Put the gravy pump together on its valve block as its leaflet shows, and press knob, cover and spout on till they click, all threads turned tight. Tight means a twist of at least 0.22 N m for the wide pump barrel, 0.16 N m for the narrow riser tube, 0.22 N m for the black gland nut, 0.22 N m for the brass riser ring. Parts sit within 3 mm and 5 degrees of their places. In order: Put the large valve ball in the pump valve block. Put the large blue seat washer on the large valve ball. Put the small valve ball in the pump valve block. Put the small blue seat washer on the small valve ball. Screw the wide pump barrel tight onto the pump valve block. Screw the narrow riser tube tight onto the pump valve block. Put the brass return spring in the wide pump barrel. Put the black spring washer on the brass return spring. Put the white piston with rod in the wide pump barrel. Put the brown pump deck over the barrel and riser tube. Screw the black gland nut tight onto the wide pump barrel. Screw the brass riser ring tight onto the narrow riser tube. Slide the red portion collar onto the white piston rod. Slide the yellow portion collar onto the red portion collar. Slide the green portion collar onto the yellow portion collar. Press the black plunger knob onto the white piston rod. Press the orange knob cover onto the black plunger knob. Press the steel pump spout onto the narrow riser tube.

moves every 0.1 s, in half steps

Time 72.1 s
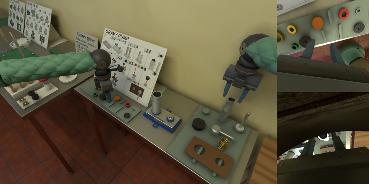C542 R588624374500600500577500436047e578536250 L457647403500600500534500406044e338584356

R497530497
R497524497
R497512497
hold
hold
hold
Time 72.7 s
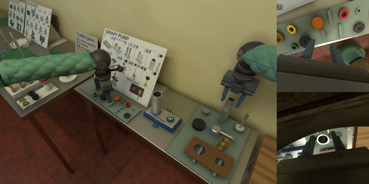C542 R588629374500600500577500436047e578538251 L457648403500600500534500406044e338584356

R498496499502500500478
hold
R500494498500500500500
hold
hold
hold
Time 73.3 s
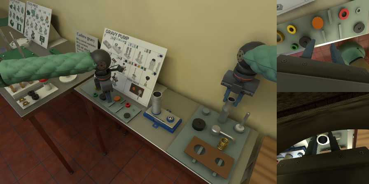C542 R588629374500600500577500436031e578538251 L457648403500600500534500406044e338584356

R497494497500500500492
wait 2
R497478497
R497462497
R496446499
R487438497
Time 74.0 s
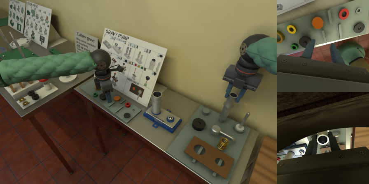C542 R588622374500600500577500436031e578536250 L457648403500600500534500406044e338584356

R450448498
R413468496500496500500
R401484497500478500500
R405492498500456500500
R413496496500432500500
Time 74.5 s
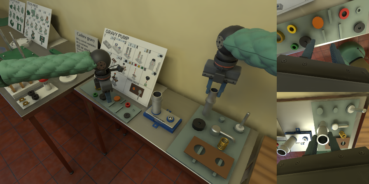C542 R565616374500600500590500456031e576530250 L457648403500600500534500406044e338584356

R421496497500414500500
R423494496500408500500e493516531
R421494497500408500500e492516533
R423494498500408500500e486504534
R423494498500408500500e475482539
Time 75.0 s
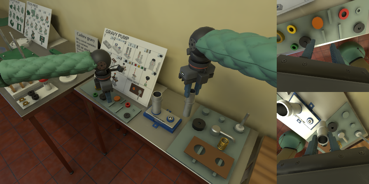C542 R544617374500600500590500543031e575531253 L457648403500600500534500406044e338584356

R423494496500410500500e475484541
R431492496500420500500
R448494498500438500500
R467496498500458500500
R483496496500478500500
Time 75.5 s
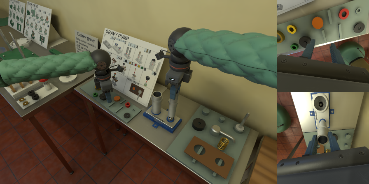C542 R530617374500600500551500586031e571528257 L457648403500600500534500406044e339584356

hold
hold
hold
R498502499500502500490
R498510499
R500514498500500500500
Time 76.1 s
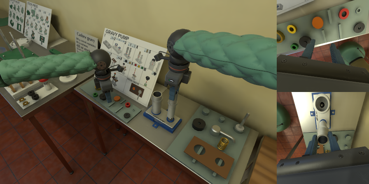C542 R530618374500600500550500587031e571529258 L457648403500600500534500406044e338584356

R500514498
R498514499
R498510499e487502524
R497504497e487498522
hold
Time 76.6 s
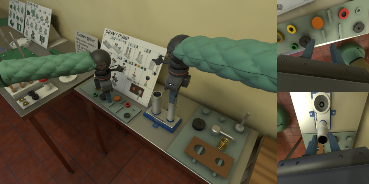C542 R530622374500600500550500587031e571529259 L457647403500600500534500406044e338584356

hold
hold
R498500499500532500500
R498500499500566500500
R498500499500588500500
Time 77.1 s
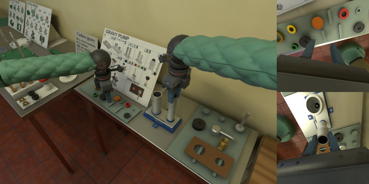C542 R530622374500600500575500566031e570527259 L457648403500600500534500406044e339584356

R498500499500600500500
R498500499500610500500
R498500499500610500500
R498500499500610500500
R498500499498608500500
